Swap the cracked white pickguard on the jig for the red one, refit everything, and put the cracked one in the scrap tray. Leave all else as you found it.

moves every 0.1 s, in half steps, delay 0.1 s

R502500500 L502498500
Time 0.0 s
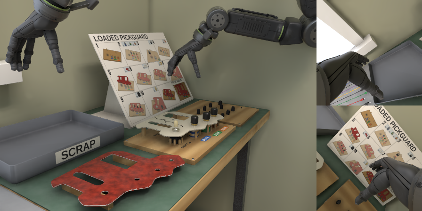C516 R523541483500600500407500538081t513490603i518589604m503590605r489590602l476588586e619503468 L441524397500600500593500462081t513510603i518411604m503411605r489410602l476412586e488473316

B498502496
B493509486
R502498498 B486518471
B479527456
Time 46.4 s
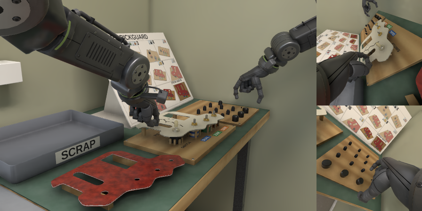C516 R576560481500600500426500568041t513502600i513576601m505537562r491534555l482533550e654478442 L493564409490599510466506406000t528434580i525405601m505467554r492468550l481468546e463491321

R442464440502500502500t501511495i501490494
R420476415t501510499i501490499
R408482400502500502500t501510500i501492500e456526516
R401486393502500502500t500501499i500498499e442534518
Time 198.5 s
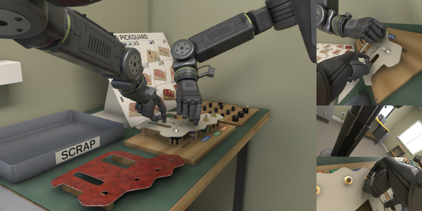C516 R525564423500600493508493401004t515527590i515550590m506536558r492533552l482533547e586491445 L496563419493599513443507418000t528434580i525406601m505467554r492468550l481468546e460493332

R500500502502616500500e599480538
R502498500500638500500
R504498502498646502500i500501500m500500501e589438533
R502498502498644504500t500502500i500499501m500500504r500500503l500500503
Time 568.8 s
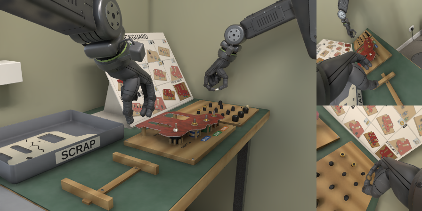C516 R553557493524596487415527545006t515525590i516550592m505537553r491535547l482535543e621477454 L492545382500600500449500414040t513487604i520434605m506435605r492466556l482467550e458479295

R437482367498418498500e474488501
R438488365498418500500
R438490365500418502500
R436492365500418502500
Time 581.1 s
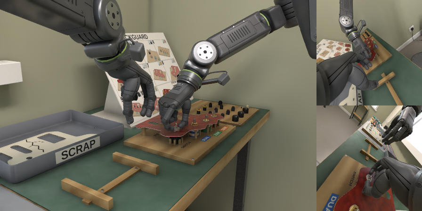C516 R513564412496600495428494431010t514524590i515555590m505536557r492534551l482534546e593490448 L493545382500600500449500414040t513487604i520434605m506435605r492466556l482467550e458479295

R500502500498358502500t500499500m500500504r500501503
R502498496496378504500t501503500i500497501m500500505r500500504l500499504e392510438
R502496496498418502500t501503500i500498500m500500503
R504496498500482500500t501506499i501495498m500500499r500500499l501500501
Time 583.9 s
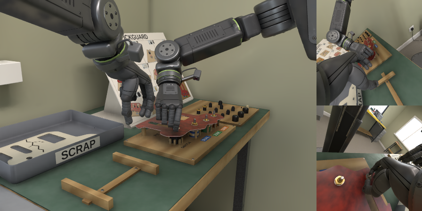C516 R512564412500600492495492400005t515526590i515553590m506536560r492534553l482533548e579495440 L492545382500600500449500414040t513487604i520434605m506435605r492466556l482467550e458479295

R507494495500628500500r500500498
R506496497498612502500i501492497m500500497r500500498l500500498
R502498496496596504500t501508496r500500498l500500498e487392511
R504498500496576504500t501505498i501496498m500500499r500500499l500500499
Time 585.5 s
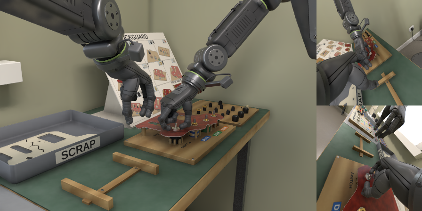C516 R512565413494600496413493451013t514521590i514558591m506536561r492533554l482533548e585472447 L492545382500600500449500414040t513487604i520434605m506435605r492466556l482467550e458479295

R512494499500438500500r500500501
R512492499500422502500t500499500
R503496494498400502500e477582473
R493500489498378502500
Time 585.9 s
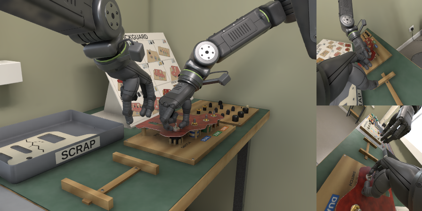C516 R513564413496600496429494430012t514522590i514557591m506536562r491534555l482533550e593487449 L492545382500600500449500414040t513487604i520434605m506435605r492466556l482467550e458479295

R495500491498362502500e392538440
R500500496496364502500t500503500i500497500e384518434
R504496496498400502500t500501500i500499500
R502496496498452500500t501505499i501496499m500500499r500500499l500500499
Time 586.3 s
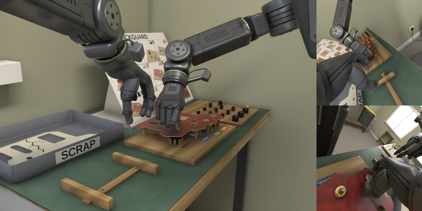C516 R512565412499600493487493401011t514522590i514556591m506536562r492534556l482533550e581495441 L492545382500600500449500414040t513487604i520434605m506435605r492466556l482467550e458479295

R502496498500524500500t500503500i500497500m500500501r501500500l501500500
R502496500502582498500t500502499i500497499m500501500r500500499e566488541
R506496501502622498500t501505498i501495498m500500498r500500498l500501498
R510494499500636500500t501508496i501493496l500500498e600454559
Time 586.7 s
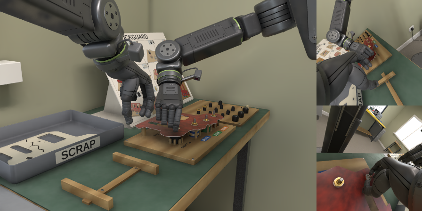C516 R512564412500600492500492400008t514524590i515553591m506536562r492534555l482533550e580495441 L492545382500600500449500414040t513487604i520434605m506435605r492466556l482467550e458479295

R510494501498628502500t501507497i501494497m500500497r500500497e574438546
R510496505498614504500t501508497i501492497m500500497l501500498
R507498507498598504500t501507498i501493498
R507498507498570502500t500503499i500497499m500500501r500500501l500501500
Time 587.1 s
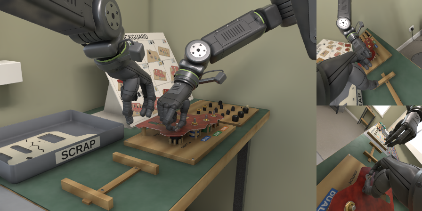C516 R512564412496600496432494427006t514526590i515552590m506537558r492534552l482533547e591486448 L492545382500600500449500414040t513487604i520434605m506435605r492466556l482467550e458479295

R506498503496540502500t500499500i500500499l500500501
R504498498498498502500t500498500i500501500e514524503
R505498494500464500500t500497501i500502500e549592511
R507496495500438500500t500497500
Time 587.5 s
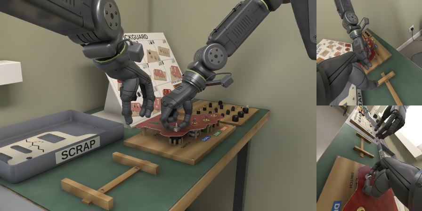C516 R512564413494600496414493449007t514525590i515553590m506536559r492534553l482533547e587473448 L492545381500600500449500414040t513487604i520434605m506435605r492466556l482467550e458479295

R507496495500418500500
R501496494498396502500t500500499i500502500m500500501r500500501l500500501e475586473
R497498494498376502500
R497500494496360502500m500500501e396538439
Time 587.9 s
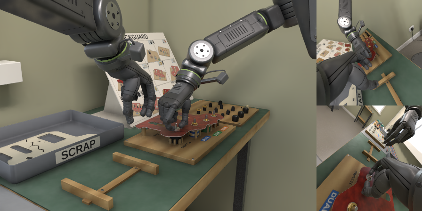C516 R513564412497600495439495421011t514522590i515555591m506536559r492534553l482533548e592490448 L493545382500600500449500414040t513487604i520434605m506435605r492466556l482467550e458479295

R500498496496366502500t501503501i500497501m500500502r500500502l500500502
R504498496496404502500t501501500i500499500
R504496498498460502500t500504499i500496499m499500500r500500499l500500499
R502496498500530500500t500508497i501493497m500500497e520490516
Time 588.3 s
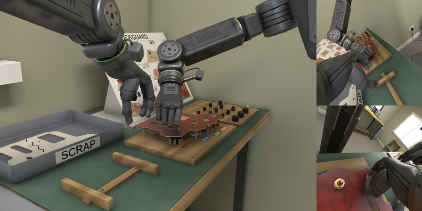C516 R512564412500600492502492400008t515524590i515554591m506536562r492534555l482533550e578495439 L492545382500600500449500414040t513487604i520434605m506435605r492466556l482467550e458479295

R502496498502586498500t500509497i501492497r500500497l501500498
R506496499502624498500t501509496m500500497l501500498
R510494501500636500500t502510496m500500497r500500498e595454556
R510496503498628502500i501494498r500500498l500500498e570434543
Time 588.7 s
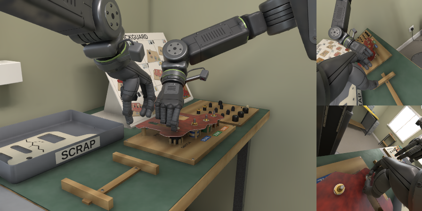C516 R512564412499600493483493402006t514525590i515552590m506536559r492534553l482533548e584493443 L492545382500600500448500414040t513487604i520434605m506435605r492466556l482467550e458479295

R510498505498614502500m500500497r500500498l500500498e527406527
R507500507498596502500t502507497i501495498e468372503
R507500507498566502500t500502499i500498499m500500501r500500501l500500501
R506500503498532502500t500499500i500499500
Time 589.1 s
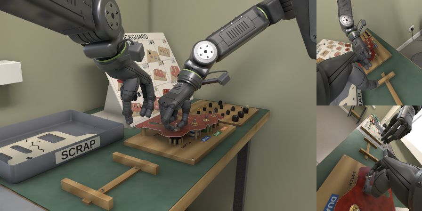C516 R512564413496600496422494438006t514526590i515552590m505536555r492534550l482533545e590481449 L492545382500600500449500414040t513487604i520434605m506435605r492466556l482467550e458479295

R504498498498490502500t500498500i500501500e525542507
R504498496500454500500t500497500i500502500
R507496495500430502500t500497501
R504496496500408502500t500498500
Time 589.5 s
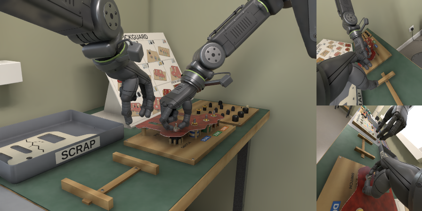C516 R512564412495600496418494443008t514524590i515553590m505536557r492534552l482533547e590478449 L492545382500600500449500414040t513487604i520434605m506435605r492466556l482467550e458479295

R499498494498386502500i500501500m500500501r500500501l500500501e457584465
R497500494498368502500m500500502
R499500494496356502500t500501500i499501501m500500505r500500503l500500503e384528436
R502498496496380502500
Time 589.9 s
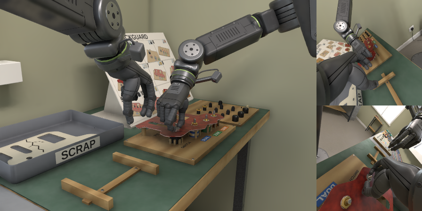C516 R512564412498600495459494409011t514522590i515555590m505536558r492533552l482533547e588493445 L492545382500600500449500414040t513487604i520434605m506435605r492466556l482467550e458479295

R502496498498422502500t501504499i500498500m500500502l500500501
R502494498500488500500t501507498i501494498m500500498r499501498l500500498
R502494498502554498500t501509496i501491496r500500497l501500498
R504494498502604498500i501493497m500500497l501500498e585482551
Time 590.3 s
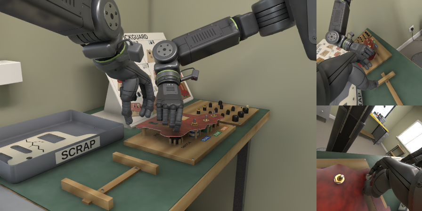C516 R512564412500600492507492401007t514525590i515553591m505536561r492534554l482533549e576495438 L492545382500600500449500414040t513487604i520434605m506435605r492466556l482467550e458479295

R508494499500632500500i501495498m500500497r500500498l501501498
R510494503500636502500t501508497i501494498r500500498l500500498e589442553
R510496505498624502500t502509497i501493498m500500497r500500498l500500498e552422538
R507498507498612502500t502509496r500500498l500500498e496384516
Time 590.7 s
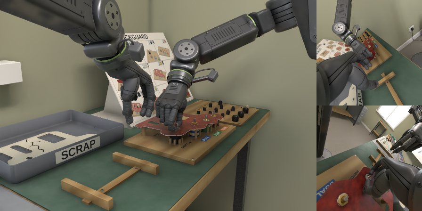C516 R512564412498600495451495413006t514526590i515552590m505536557r492534551l483534546e589491446 L492545382500600500449500414040t513487604i520434605m506435605r492466556l482467550e458479295

R507498509496586504500t501504498i500497499m500500499r500500499l500500499e458370494 Le499498506
R507498507496554504500t500500499i500499500m500500502r500500501l500500501e455400487
R506498501498512502500t500499500i500501500m500500502e500488500 Le500500504
R506496497500470500500t500498500i500501500
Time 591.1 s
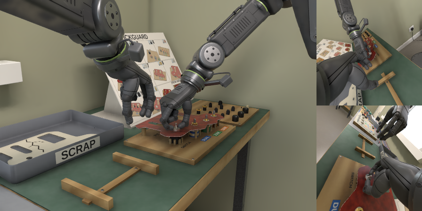C516 R512564413495600496417494445006t514526591i515552590m505536555r492534549l482533545e586473447 L492545382500600500449500414040t513487604i520434605m506435605r492466556l482467550e458479295

R505496494500440500500t500497500i500502499e553620510
R507496495500416500500
R500496496498394502500i500501500r500500501
R497498494498374502500i500501501m500500502r500500502l500500501e432572455
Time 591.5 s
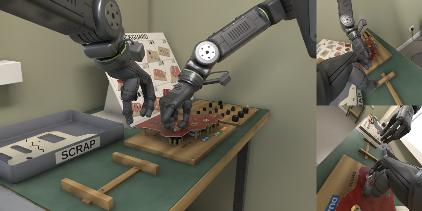C516 R513564413496600495428494430010t513523590i515555590m505536557r492534551l482533546e592485449 L493545382500600500449500414040t513487604i520434605m506435605r492466556l482467550e458479295

R499500494498360502500m500500503l500500503e398540441
R502500496496366502500t501504500i500498501m500500505r499500504l500499504
R504498496496404502500t501502500i500500501
R502496498498458500500t501500500
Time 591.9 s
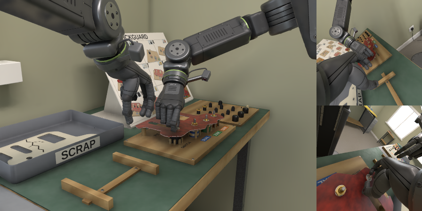C516 R512564412499600494479494402011t513523590i515556591m505536559r492533553l482533548e581494441 L492545382500600500449500414040t513487604i520434605m506435605r492466556l482467550e458479295

R502496498502530500500i500499500e520488516
R502496500502586498500t500504499i500496499m500500499r500501499l500501499
R506494501502624500500t501508497i501492497m500500497r500500497l501500498
R510494501500636500500t501510496i501492496l501500498e597452556
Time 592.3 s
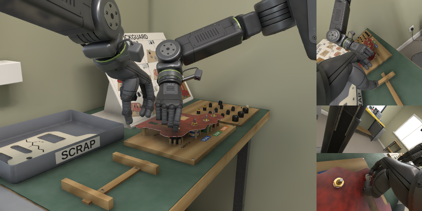C516 R512564412500600493499493400009t514523590i515554591m505536562r491533555l482532550e580494441 L492545382500600500449500414040t513487604i520434605m506435605r492466556l482467550e458479295

R512496503498630502500m500500497r500500498l501500498e566432543
R510498505498618502500i501493497m500500497r500500498l501500498e518398524
R507498507496600504500t501505498i501495498m500500499e466366498 Le500500504
R507498507496566504500t500501500i500498500m500500501r500500501l500500501e457390489
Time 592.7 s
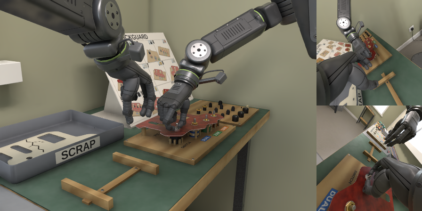C516 R512564413496600496431495428006t514526590i515553590m506536558r491534552l482533547e591485448 L492545382500600500449500414040t513487604i520434605m506435605r492466556l482467550e458479295

R506498501496528504500t500499500i500501500m500500502e482456496 Le500504502
R504498496500480500500t500497501e533556509
R505496492500444500500t500497500i500502500
R507494493500416500500
